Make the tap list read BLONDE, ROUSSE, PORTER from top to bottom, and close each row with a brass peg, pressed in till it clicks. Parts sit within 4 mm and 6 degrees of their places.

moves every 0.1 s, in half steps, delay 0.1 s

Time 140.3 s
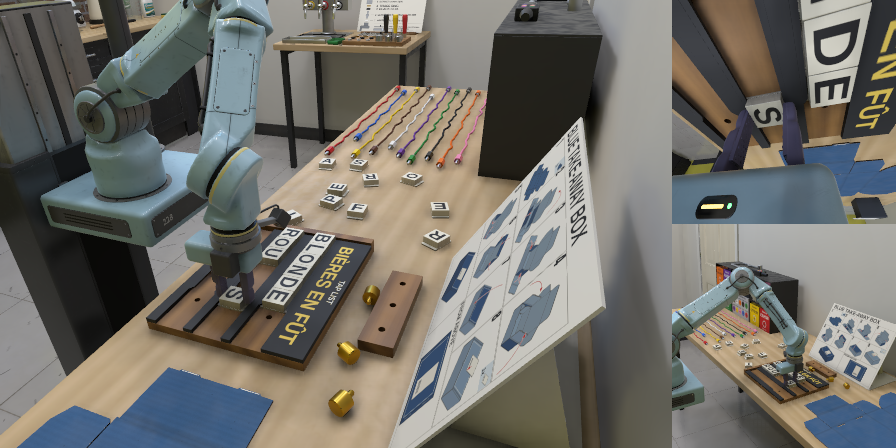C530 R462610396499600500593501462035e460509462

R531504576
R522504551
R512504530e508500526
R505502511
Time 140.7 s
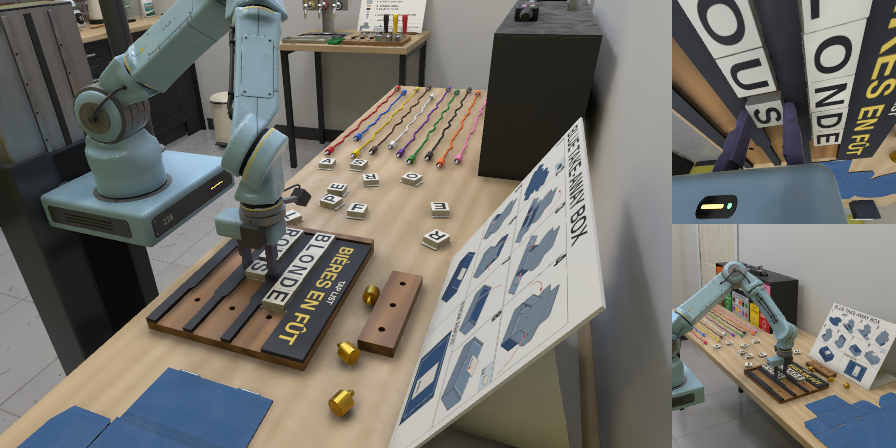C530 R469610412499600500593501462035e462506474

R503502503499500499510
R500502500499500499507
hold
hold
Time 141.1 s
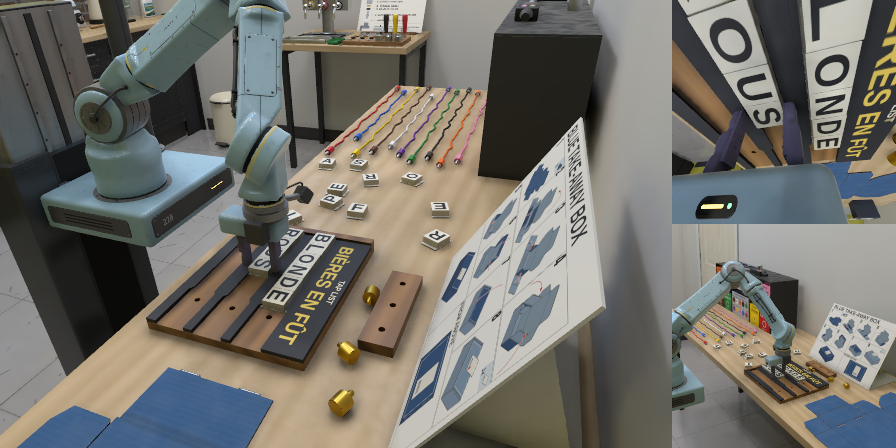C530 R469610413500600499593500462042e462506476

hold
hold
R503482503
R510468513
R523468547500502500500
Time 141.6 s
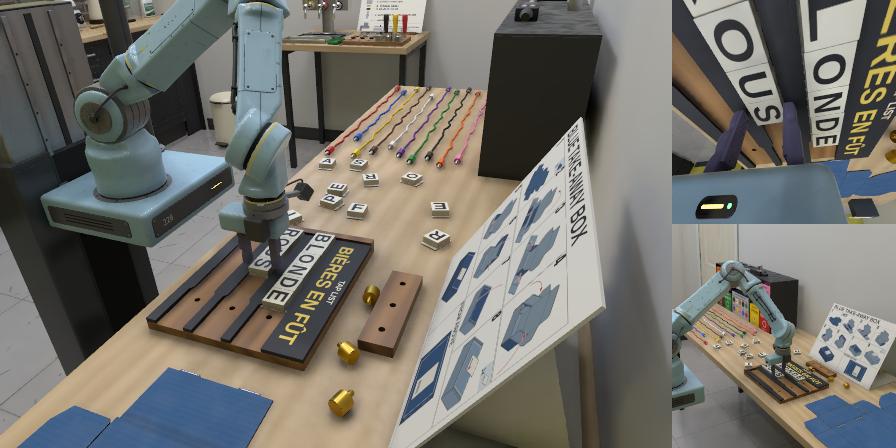C530 R470607414500600499593500462042e462505477

R532480580
R536490598500502500500
R536496601
R536500598501502501500e500496581
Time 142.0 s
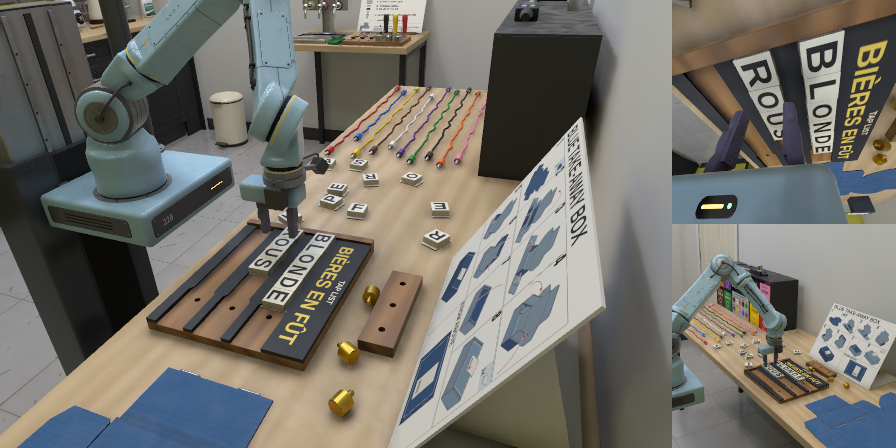C530 R478604434500600499592500461042e460499495

R536500596e498500579
R535500597501502499500e494500578
R536500598e490500576
R536500598500502500500
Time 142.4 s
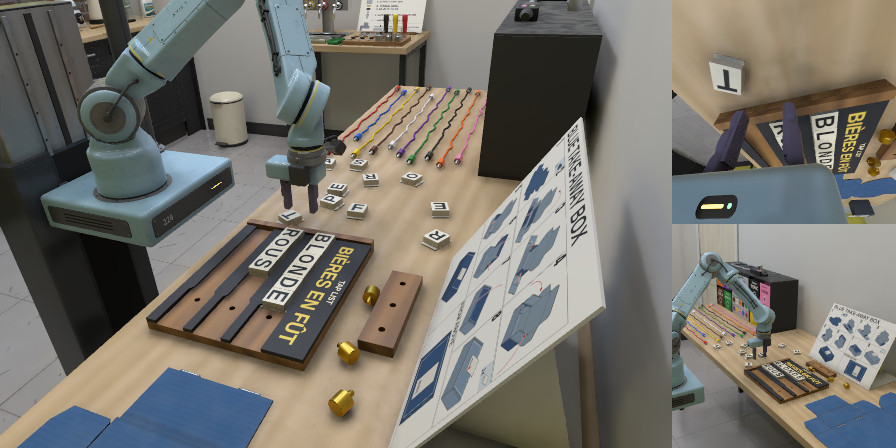C530 R485603453500600500591500459042e460499508

R538500600
R536500598
R536500598500502500500
R536500598
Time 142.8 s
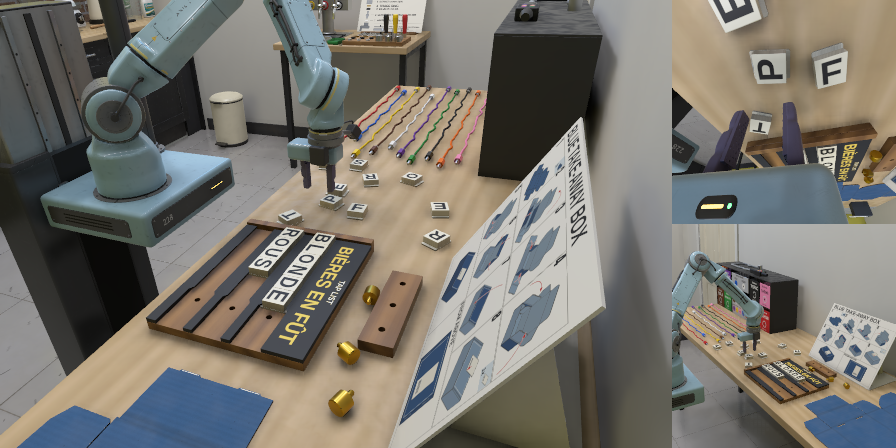C530 R494603477500600499591500458042e456501529

R536500598
R536500598503502500500e485520565
R536500598
R536502598500502500500
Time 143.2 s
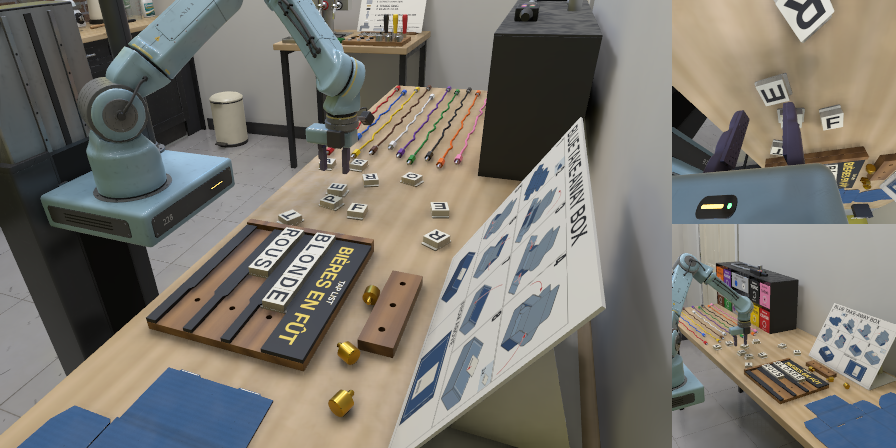C530 R502603496500600500590500457042e453503540

R536502598
R536506598
R535510591501502499500
R527518571
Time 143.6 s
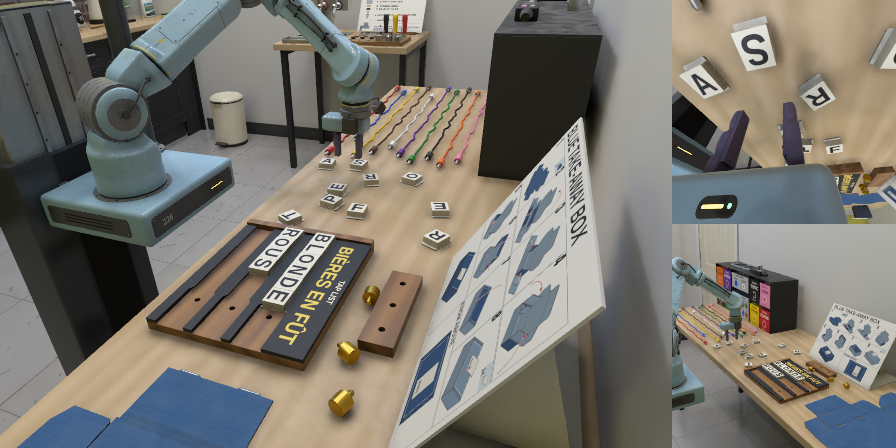C530 R511605520500600500590500455042e449511554

R517524550
R509520524500500500500
R504510507
R500504500
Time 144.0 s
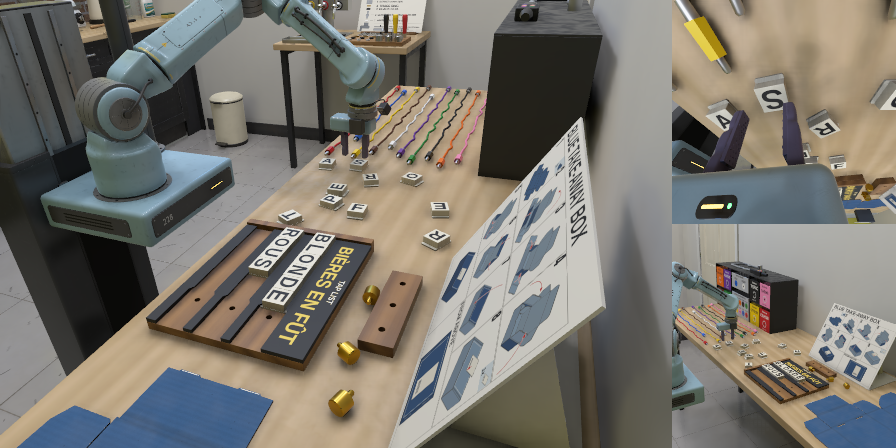C530 R513609526500600500589500455042e449515557

hold
hold
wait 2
R508498500
R517498500
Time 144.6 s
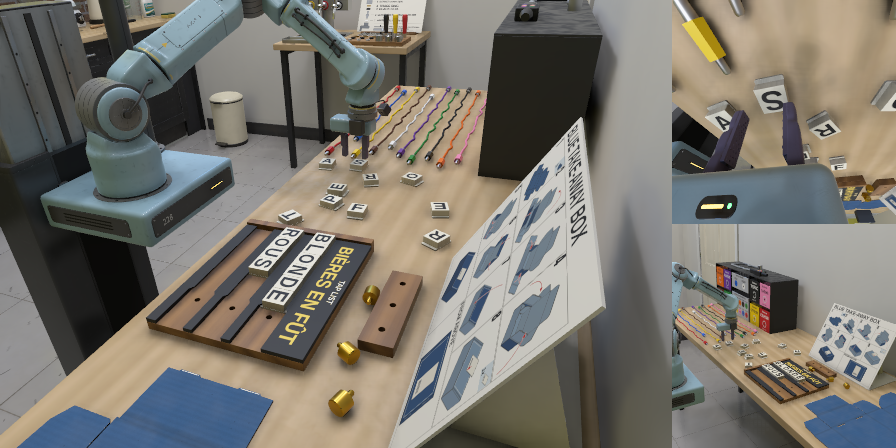C530 R513609526500600500589500455042e450515557

R514498500
R507500499
hold
hold
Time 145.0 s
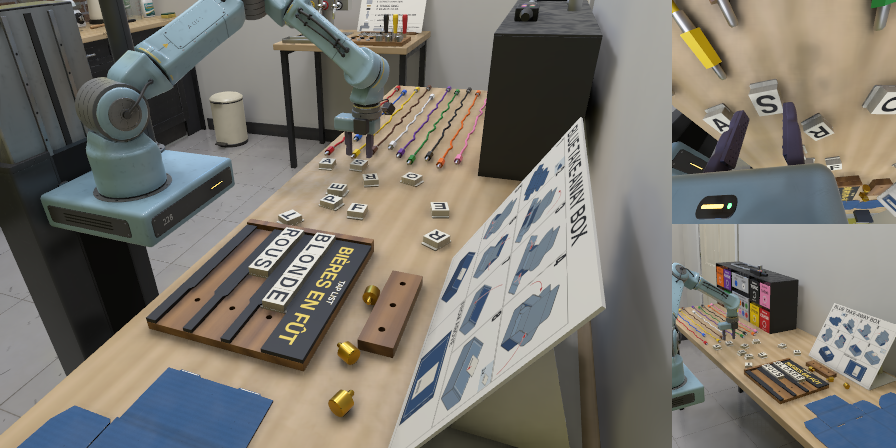C530 R516608526500600500589500455042e451516557

hold
hold
hold
R497514500
R494528497
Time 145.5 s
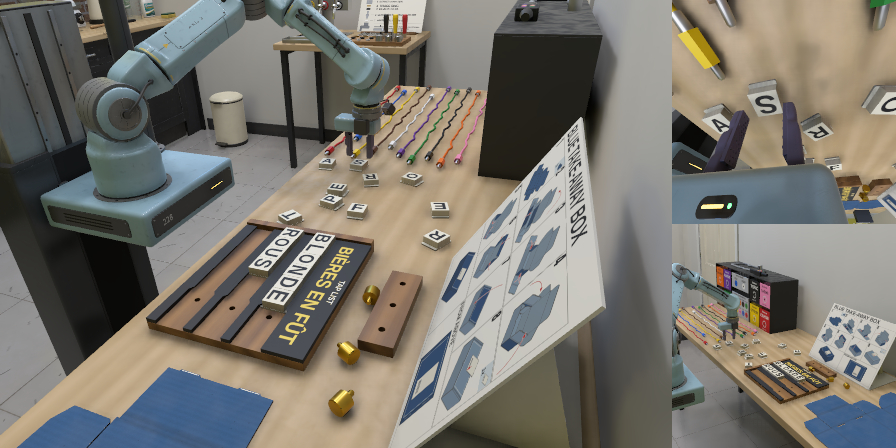C530 R516609526500600500589500455042e451516557

R496532499
R497524500e506518506
R500512500e503512506
hold
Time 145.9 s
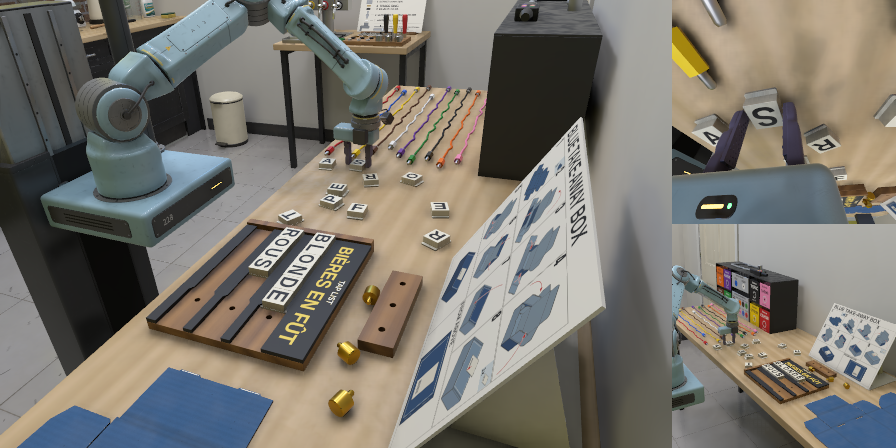C530 R515615526500600500589500455042e452519557

hold
R500500500500500500460
R500500500500500500460
R500500500500500500460
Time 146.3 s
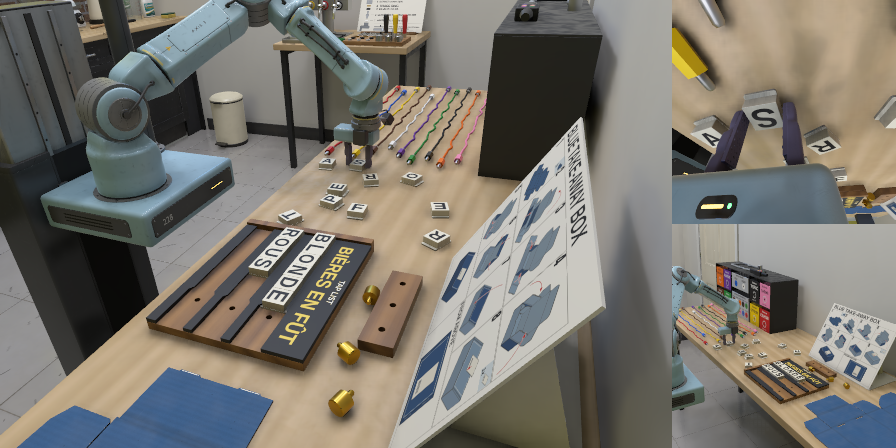C530 R515615526500600500589500455034e452520558

hold
hold
hold
hold
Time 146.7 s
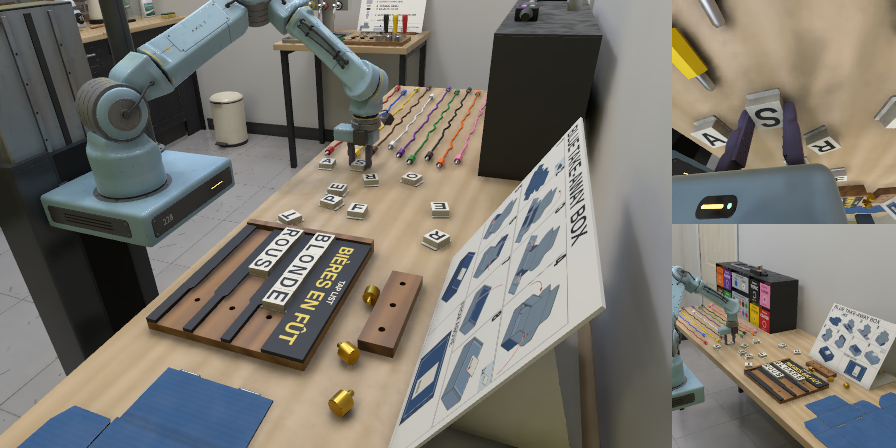C530 R515615526500600500589500455033e452520558

hold
R499478499
R496456493500504500500
R485446464500514500500
R473448432500522500500
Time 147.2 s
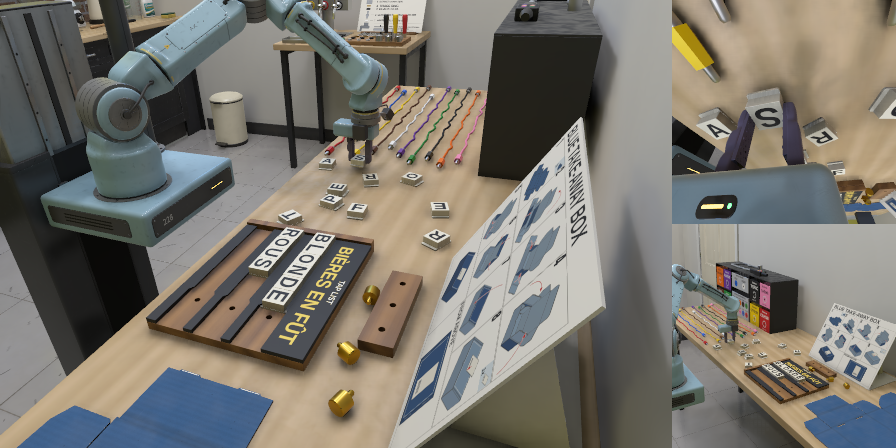C530 R515610525500600500589500454033e451517557

R462464412501526501500
R457482400501528501500
R458496399500526500500e513484465
R458498396500526500500
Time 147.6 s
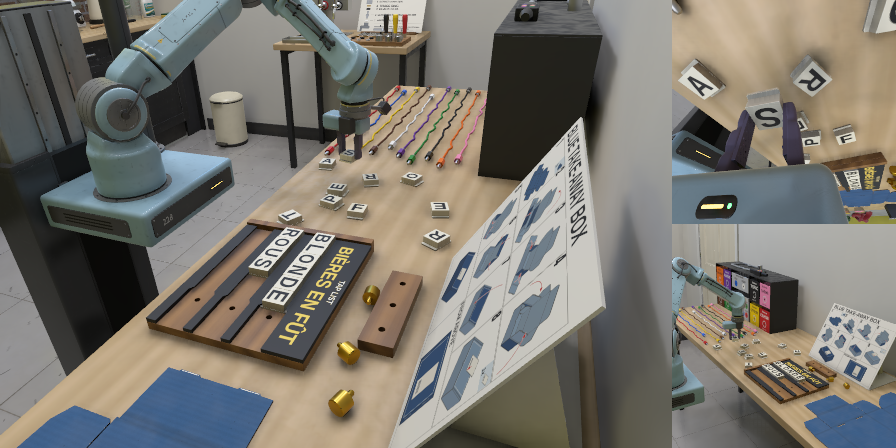C530 R506602505500600501577500436033e451508548

R457500400499526501500
R457500397499526501500
R457500397500526500500
R458500396500528500500
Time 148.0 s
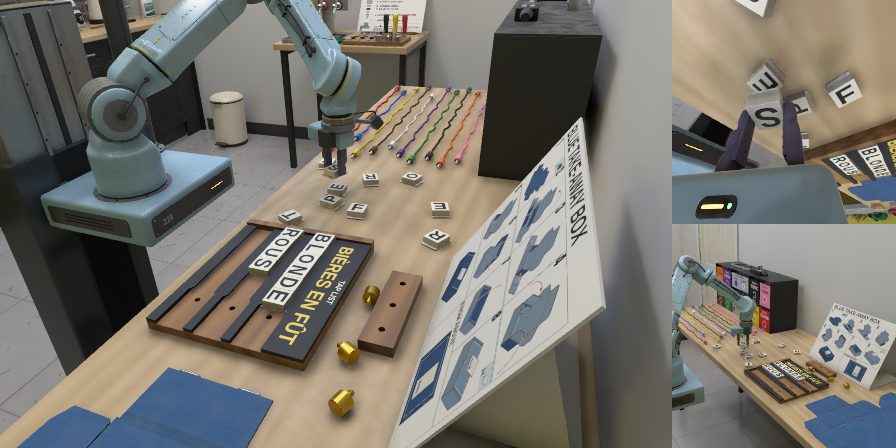C530 R497602485500600500565500424033e455506540

R457500397500528500500
R457500397500526500500e527504438
R455500396500526500500
R458500399499526501500
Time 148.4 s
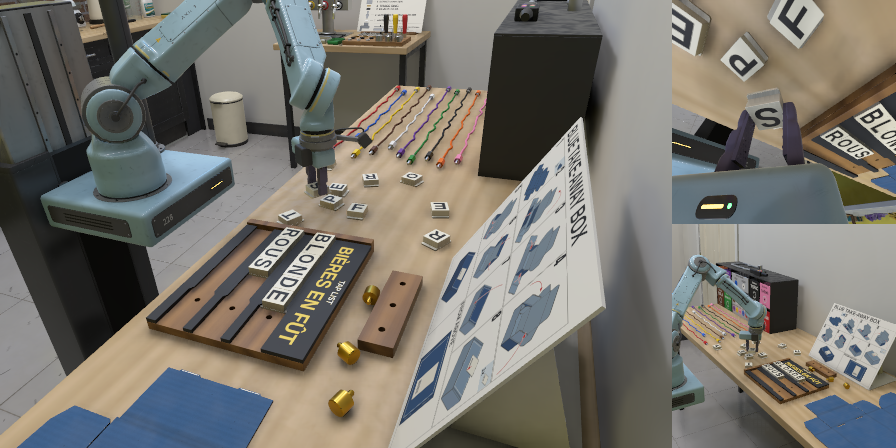C530 R486602460500600501546500411033e462505522

R458500399499526501500
R458500399500526500500
R457500397500526500500
R457500397500526500500
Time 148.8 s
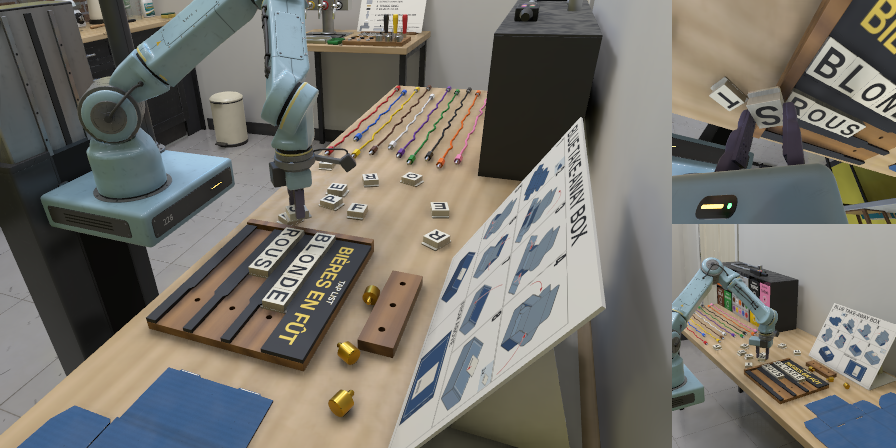C530 R477602437500600500527501404033e466507504

R457500397500526500500
R457500397499526499500e510524415
R457498397499526499500
R458500399500526500500
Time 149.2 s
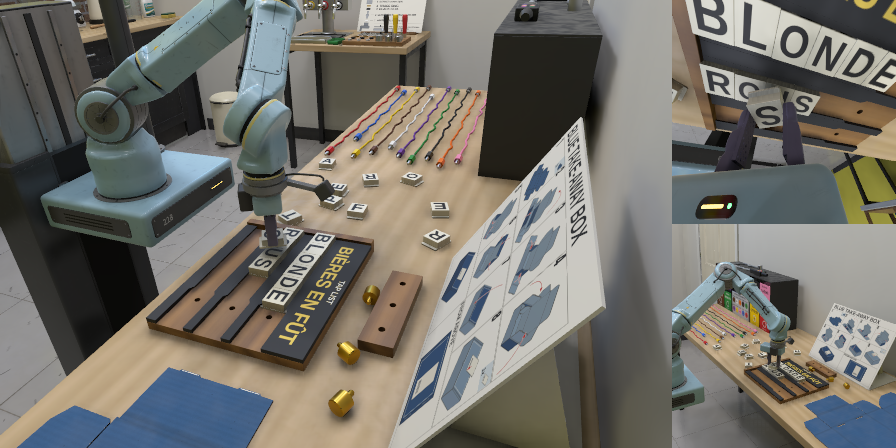C530 R468602418500600500510500401033e468510489

R455500396500526500500
R457500397499526501500
R458500399499526501500
R457502397500526500500
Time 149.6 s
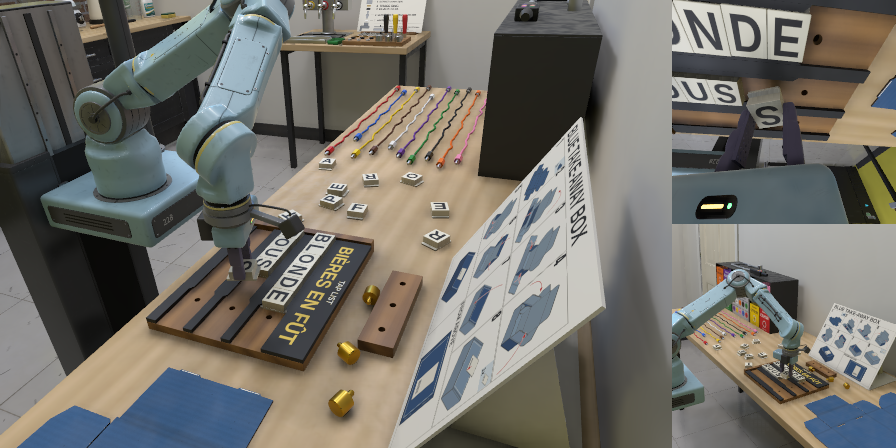C530 R457602393499600500488500401033e466518465

R455506399499526499500
R459510406499526499500e479546418
R472520427500520500500
R480526450500514500500
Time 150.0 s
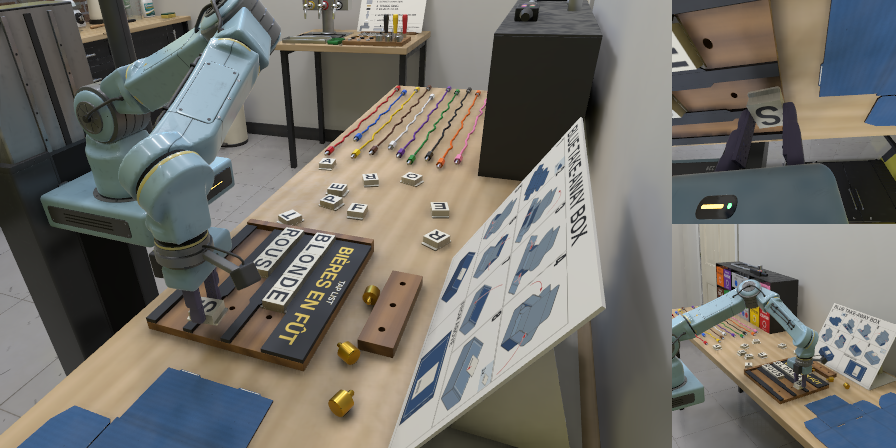C530 R448604371500600501468501405033e461527447

R489520474497508500500
R497510491497504500500
hold
R500502500
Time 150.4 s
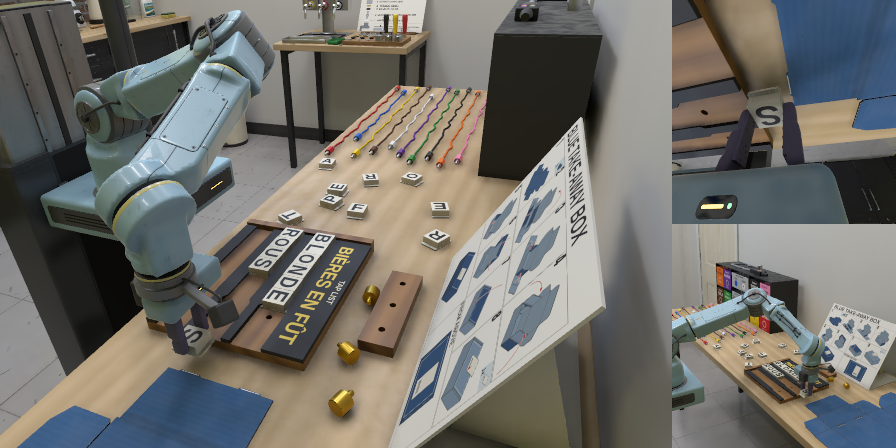C530 R446608367500600500463500407033e461530444

hold
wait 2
R500506506
R501512513499500499500
R508510526
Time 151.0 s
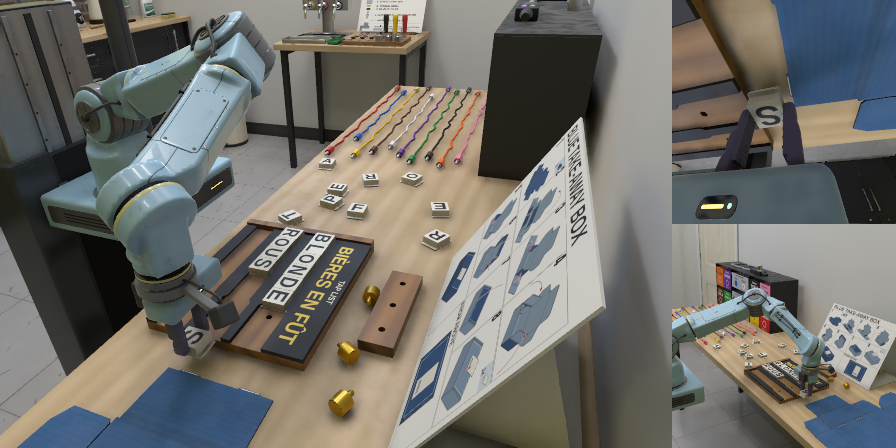C530 R446609367500600500463500407033e461531444

R513504537
R516506543
R515510538
R509508524
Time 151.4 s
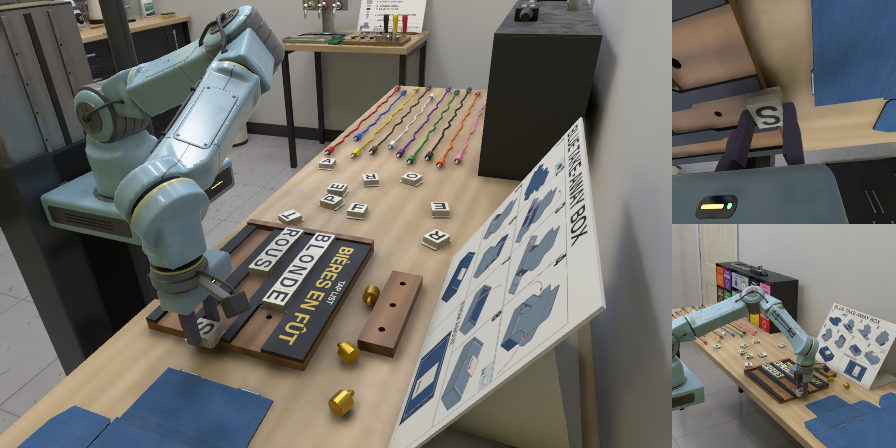C530 R448610374501600499463499407033e464529450

hold
hold
hold
hold
R507506519
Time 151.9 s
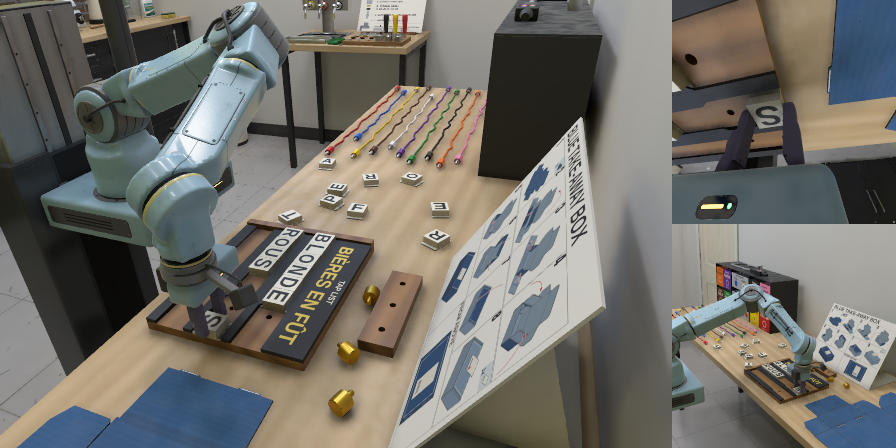C530 R449610377500600499463500407033e465528452

R516504540
R526504561
R530506574
R531506578
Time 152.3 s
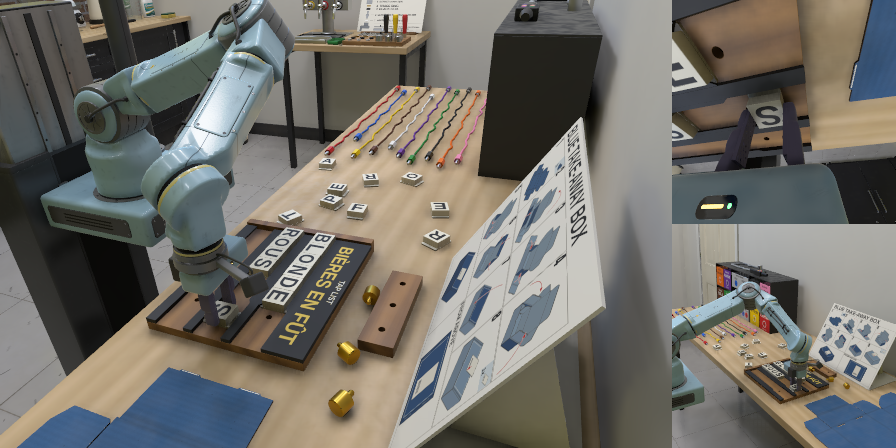C530 R453610384500600499463499407033e468526459

R528506570e521494565
R519504548e515498547
R511504529e508500528
hold
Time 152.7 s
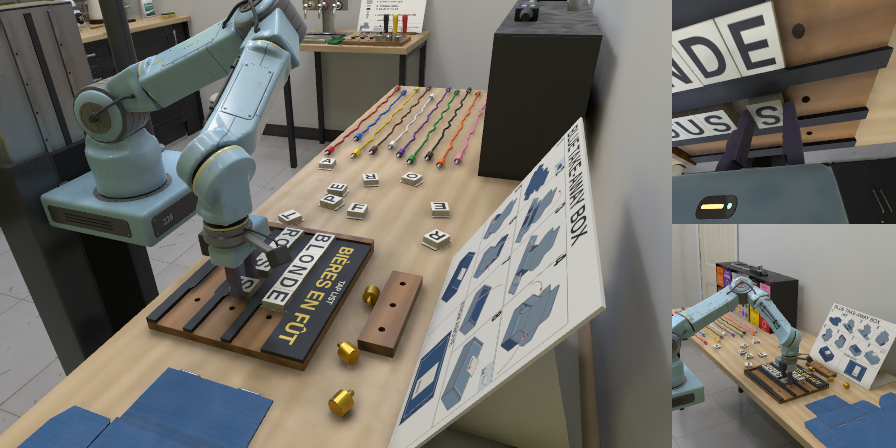C530 R458610399500600499463499407033e472524474

R501502504499500499510
R500502500500500500507
R500502500500500500500
hold
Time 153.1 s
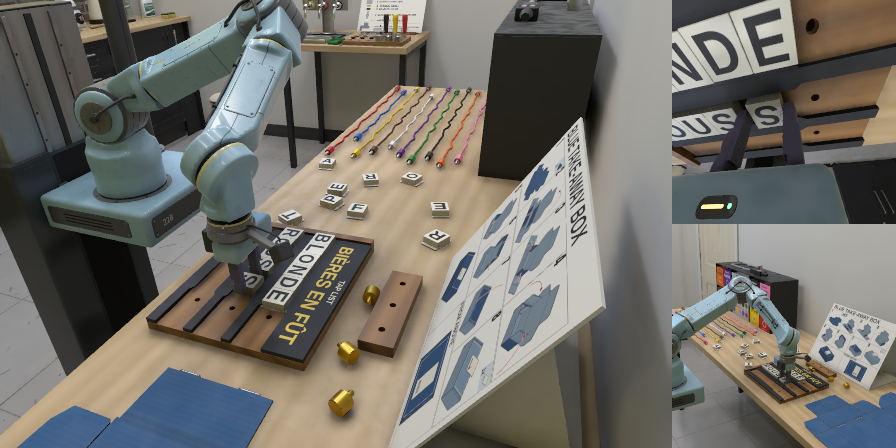C530 R459610400501600499463499407039e472524474

hold
hold
R504484501
R511468506500498500500
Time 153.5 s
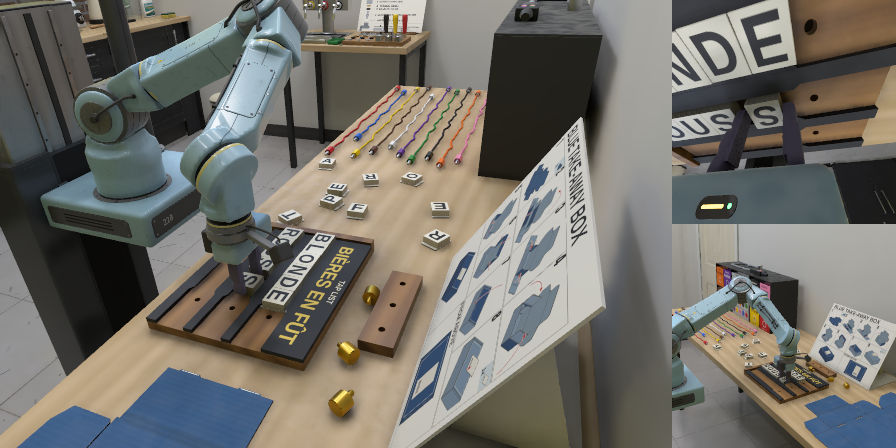C530 R459609400501600499463499407039e472523474

R539466526500496500500
R570476550501494499503
R582488560501492501500
R584496561501490501500
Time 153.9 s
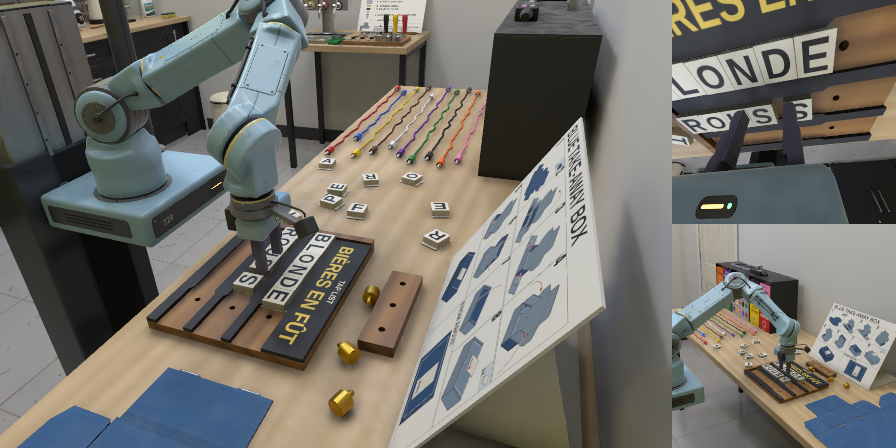C530 R472604409501600499467500406043e473520485

R584500561500492500500
R582500560500492500500e513518560
R584500561500492500500
R584500561500492500500
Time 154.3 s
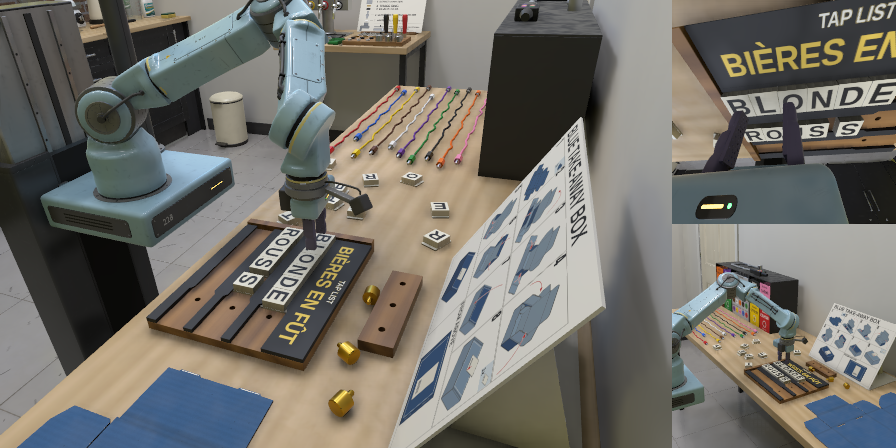C530 R490604422500600499473499404043e476523498

R584500561500492500500
R584500561500492500500
R584500561501490499500
R584500561501490499500
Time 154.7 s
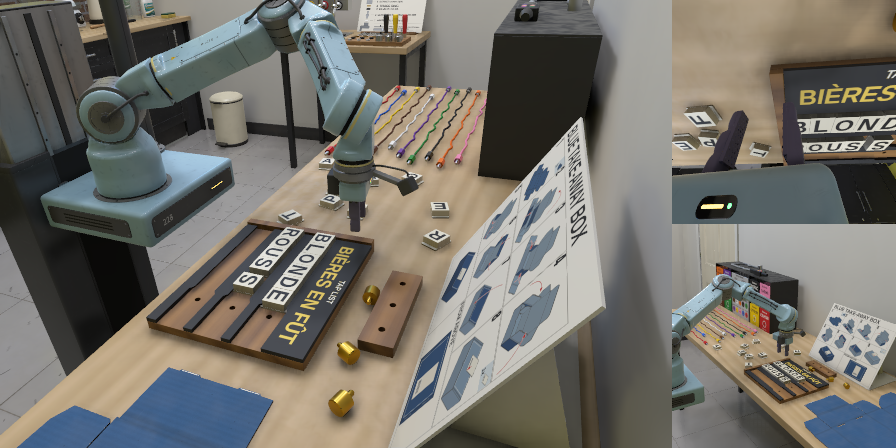C530 R506603433500600499479499402043e476526506

R584502561500492500500
R584502561500492500500
R584502561501492501500e510534516
R581500558500492500500e513536507
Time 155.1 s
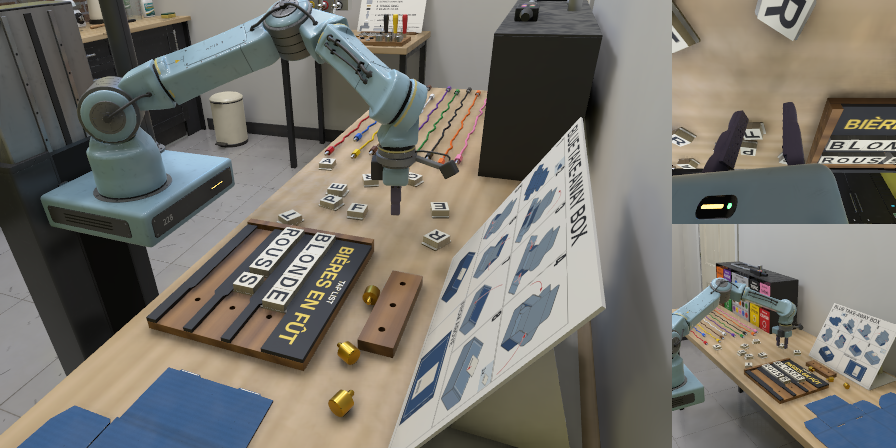C530 R527604448500600500486500401043e478533512

R581504558500492500500e511538503
R577508557500492500500
R563516545501492499500
R543520531
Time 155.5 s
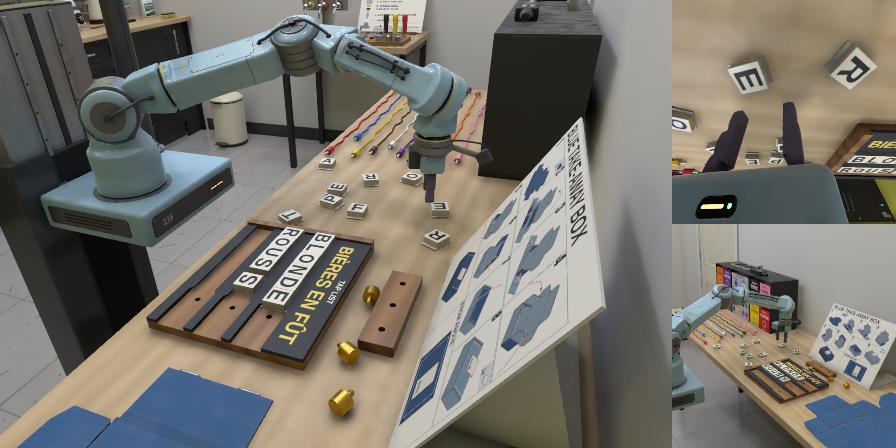C530 R544606460500600500492500400043e481541512

R522514515
R508510506500498500500
hold
hold
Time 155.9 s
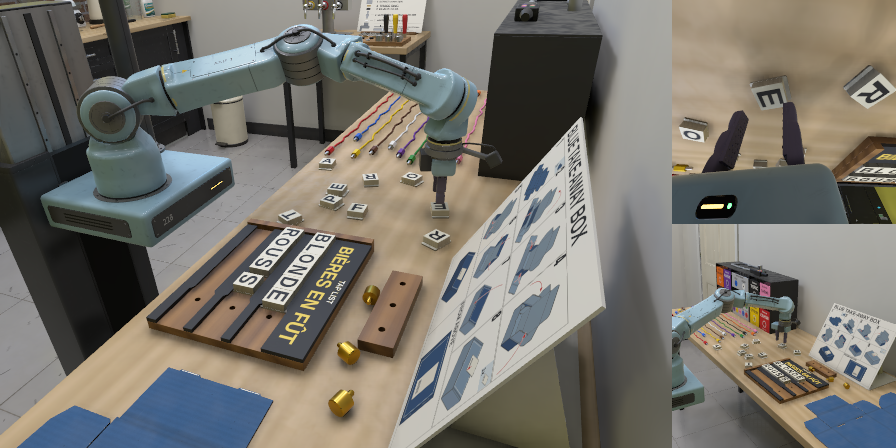C530 R547608462500600500493500400043e481544511

hold
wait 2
R504514493
R507528490
R506530492
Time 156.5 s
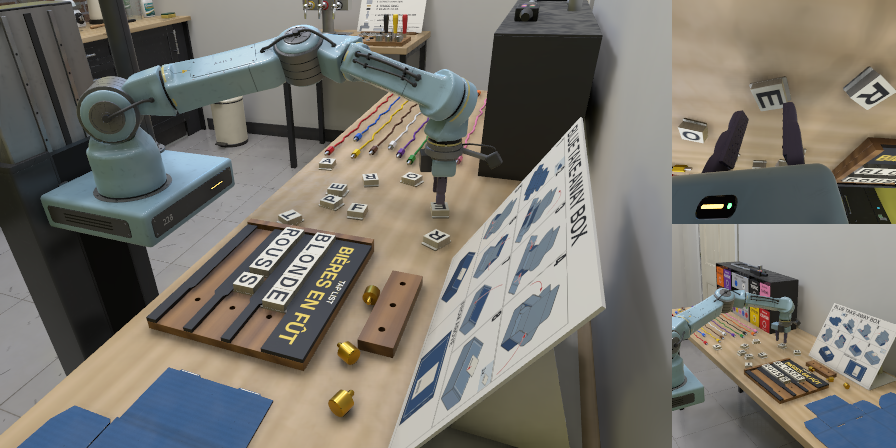C530 R547610461500600500493500400043e482546509

R501520496
R499512499
R500506500
hold
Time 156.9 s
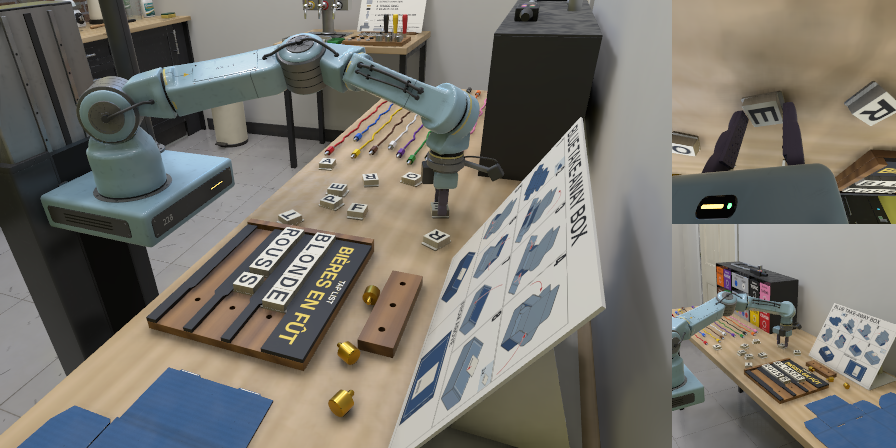C530 R548614461500600500493500400043e482548508

R500500500500500500460
R500500500500502500460
R500500500500500500460
hold
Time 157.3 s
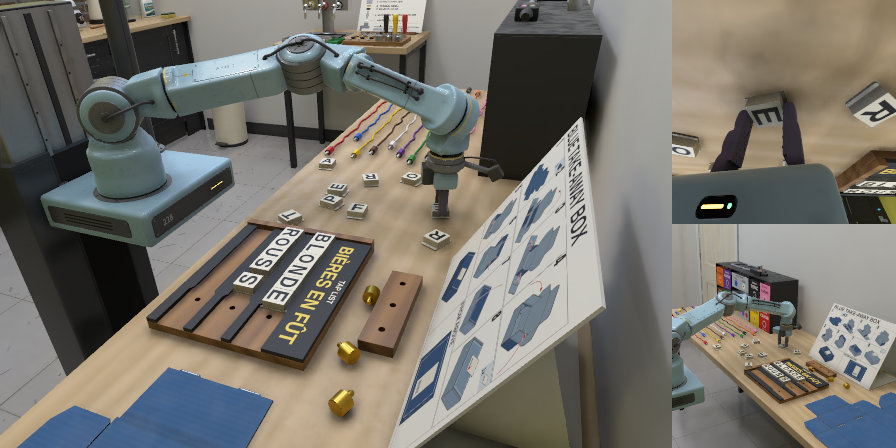C530 R548614461500600500492500400036e482548508

hold
hold
hold
hold
R500478500
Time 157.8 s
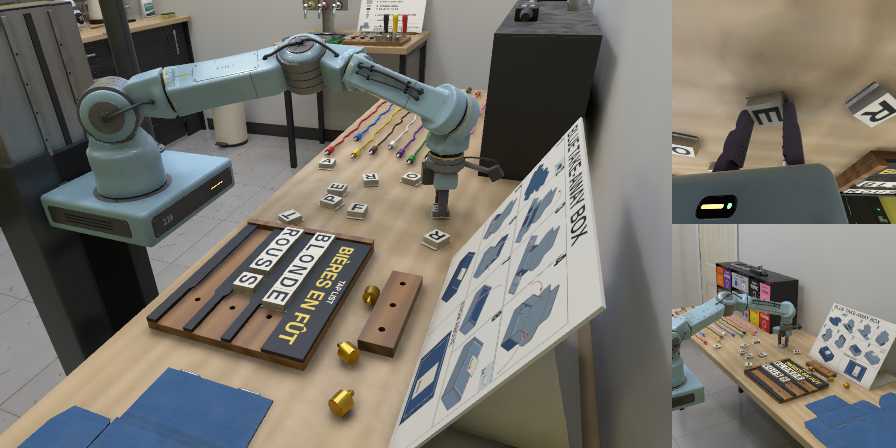C530 R548614461500600500493500400035e482548508

R494458494500496500500
R472446474500486500500
R449448449500476500500
R432464435500472500500
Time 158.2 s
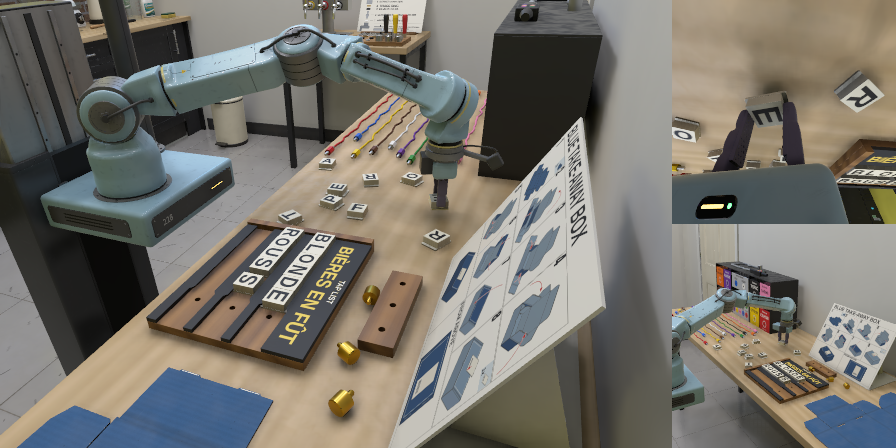C530 R545607458500600500498500400035e481542508

R425482428500472500500e488454484
R422496425500472500500
R421498423500472500500
R422500422500472500500
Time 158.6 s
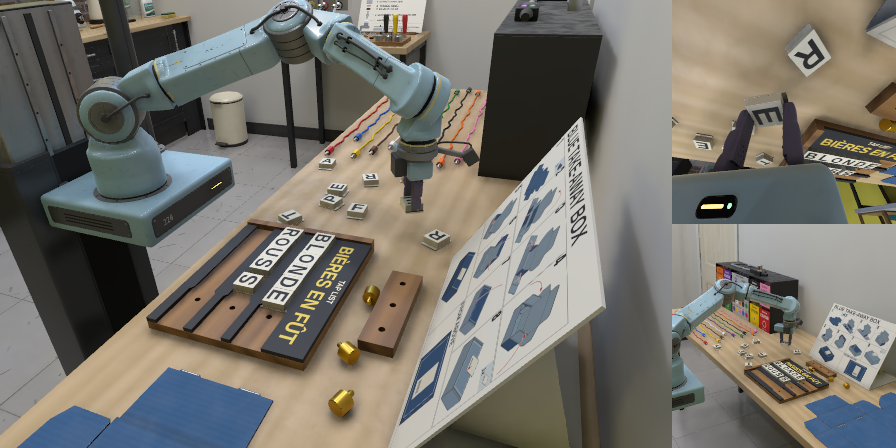C530 R529602443500600500519500402035e478531505

R424500423499472501500
R422500425499472501500
R422500425500472500500
R421500423500472500500
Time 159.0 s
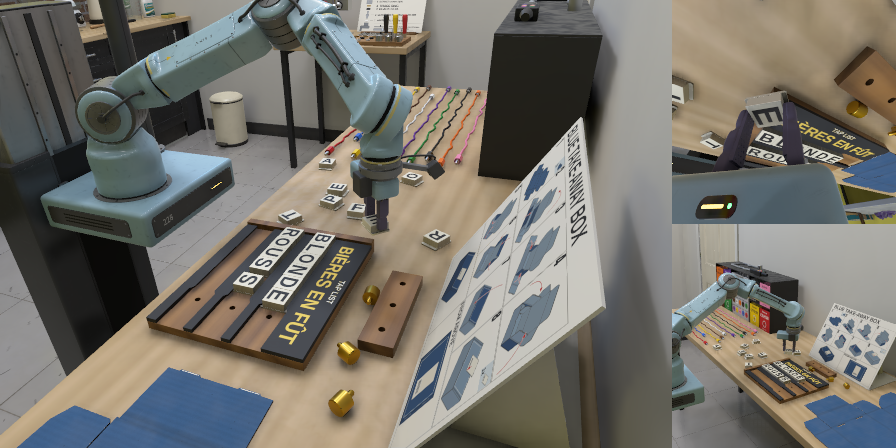C530 R510601425500600500542500409035e474520492

R422500425500472500500e483478442
R422500425500472500500
R425500425499472501500
R424498423499472501500
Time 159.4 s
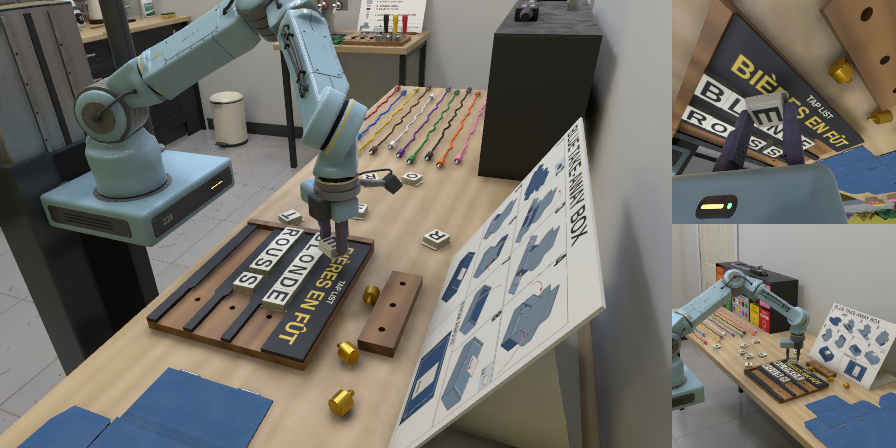C530 R493602408500600500561500421035e469515478

R422500425500472500500
R422500425500474500500
R424500426500474500500
R422500425500472500500
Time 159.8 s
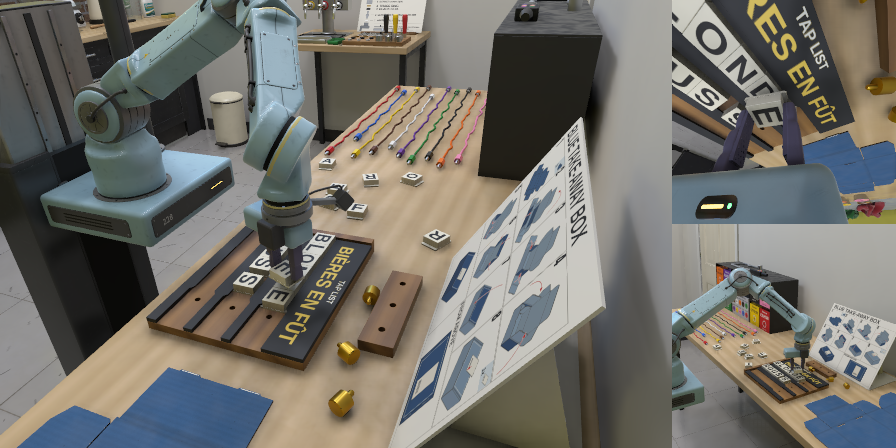C530 R475602392500600500576500435035e461512462

R422500425500472500500
R424506426499472501500e462506431
R429512429499474501500e463512436
R445520445500478500500e470516446
